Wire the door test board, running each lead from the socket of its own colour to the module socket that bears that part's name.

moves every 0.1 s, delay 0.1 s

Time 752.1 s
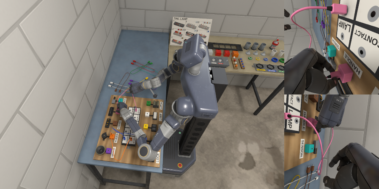C552 R486783480460568562416501445013t515527624i515566625m506543574r490540566l479539560e553784526 L455809448431568524468501405002t515462624i516436626m507455562r490457556l478458551e514761343

Lt500503500i500496500
Lt500508500i500496499m500501505r500502504l500501504
Li500499500m500501506r500501504l500501503
Lt500506501i500501500r500502507l501502506
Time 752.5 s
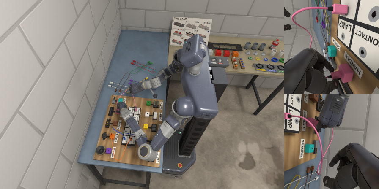C552 R486783480460568562416501445013t515527624i515566625m506543574r490540566l479539560e553784526 L455808448431568524468501405009t515468624i515432625m507456564r490458558l478459552e514761343

Lm499500506r500500504l500500503
Lm499499504r500500504l500500503
Lt500501500r500500502l500500502
Lm500500502r500500502
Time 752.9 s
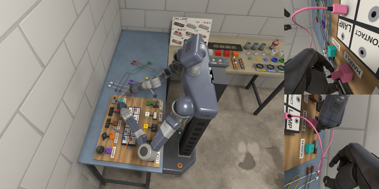C552 R486783480460568562416501445013t515527624i515566625m506543574r490540566l479539560e553784526 L455809448431568524468501405013t515472625i515433626m506456571r490459563l478460557e514761343

Lm500500502
Lr500501501l501500501
R501500501500501500500 L502499500m500500502r500501501
R500503506498504502500 L507497498
R499508513495507504500 L512494495r500500501l500501501
R499515524490513506500 L519489489
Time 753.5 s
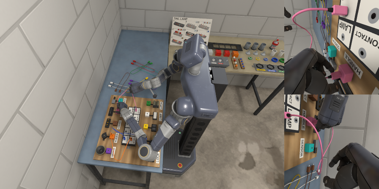C552 R486784482461568562415499448013t515527624i515566625m506543574r490540566l479539560e555785526 L456808448431568524468501405013t515473624i515433626m506456574r490460565l479460559e515761343

R498520533486518509500 L526483482
R497523538485521511500 L527477471
R497524540484522511500 L524472464
R498521536483521511500 L521467464
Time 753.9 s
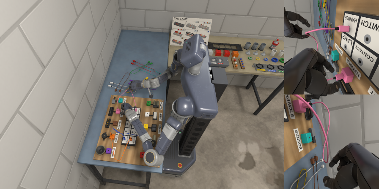C552 R485792495467575558406480473013t515527624i515566625m506543574r490540566l479539560e571784531 L466801440430568524468501405013t515473624i515433626m506456574r490460566l478461560e524760333

R500518531482521511500 L517465472
R503513524480520511500e518497503 L511470494499499499500
R505509519479519511500e512493507 L505477518498499499500
R506507517479518511500e508490511 L500487542497499499500
